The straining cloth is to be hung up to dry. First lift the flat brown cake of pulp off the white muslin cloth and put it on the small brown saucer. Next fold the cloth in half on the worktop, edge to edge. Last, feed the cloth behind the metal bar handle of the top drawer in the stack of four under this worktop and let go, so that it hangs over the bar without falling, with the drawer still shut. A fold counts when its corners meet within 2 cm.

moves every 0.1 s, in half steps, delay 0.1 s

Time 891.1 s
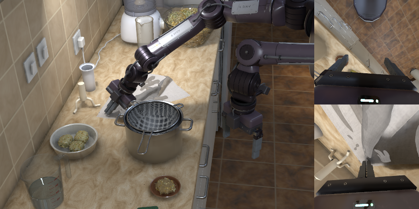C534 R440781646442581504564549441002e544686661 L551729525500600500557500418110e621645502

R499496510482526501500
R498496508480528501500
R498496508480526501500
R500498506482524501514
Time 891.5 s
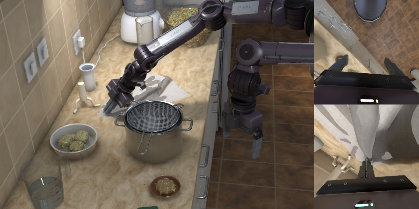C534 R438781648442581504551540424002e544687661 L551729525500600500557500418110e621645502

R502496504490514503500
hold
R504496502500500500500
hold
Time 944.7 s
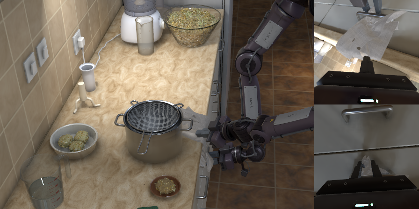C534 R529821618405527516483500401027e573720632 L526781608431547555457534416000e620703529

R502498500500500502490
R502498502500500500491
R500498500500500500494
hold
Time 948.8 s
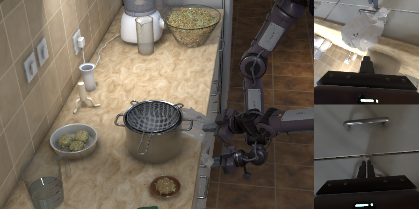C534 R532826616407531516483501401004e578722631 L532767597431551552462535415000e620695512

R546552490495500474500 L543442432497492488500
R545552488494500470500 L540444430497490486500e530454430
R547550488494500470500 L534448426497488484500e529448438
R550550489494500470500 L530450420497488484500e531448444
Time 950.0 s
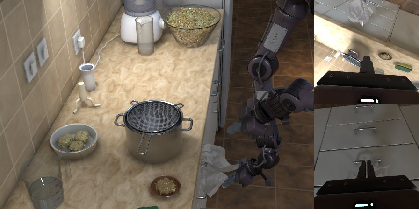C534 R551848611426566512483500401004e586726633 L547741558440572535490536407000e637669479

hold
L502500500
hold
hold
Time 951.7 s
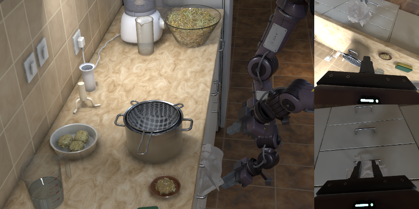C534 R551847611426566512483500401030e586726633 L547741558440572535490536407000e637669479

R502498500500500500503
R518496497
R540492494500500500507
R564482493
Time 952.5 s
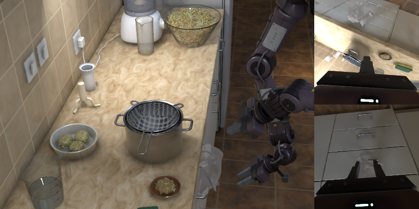C534 R568840609426566512483500401040e584725636 L547741558440572535490536407000e637669479

R526454505
R514472503
hold
hold
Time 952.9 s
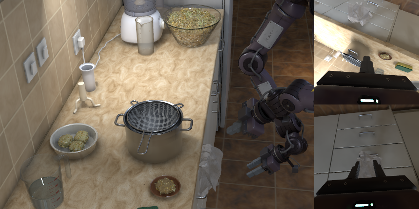C534 R575830609426566512483500401040e577722637 L547741558440572535490536407000e637669479

hold
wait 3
R500500500
hold
R502500500
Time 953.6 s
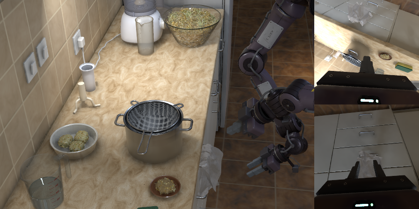C534 R575830609426566512483500401040e577722637 L547741558440572535490536407000e637669479

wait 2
L502498500500500502540
L502498500500500502540
L504498500500500500540
L502498502500500500540
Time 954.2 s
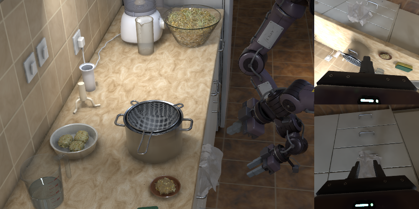C534 R575830609426566512483500401040e578722637 L547741558440572535489536407000e637669479

L502498502500500500540
L502500502500500500533
hold
L502498500
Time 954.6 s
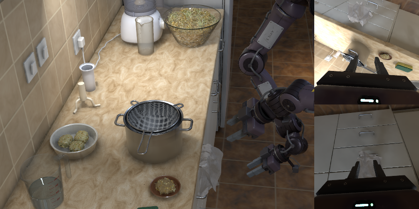C534 R575830609426566512483500401040e578722637 L547741558440572535489536407056e637669479

hold
hold
hold
hold
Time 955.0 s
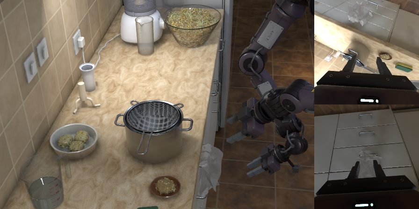C534 R575830609426566512483500401040e578722637 L547741558440572535489536407060e637669479

hold
L502498502
hold
hold
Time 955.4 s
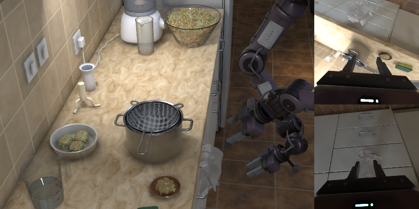C534 R575830609426566512483500401040e578722637 L547741558440572535490536407060e637669479

done
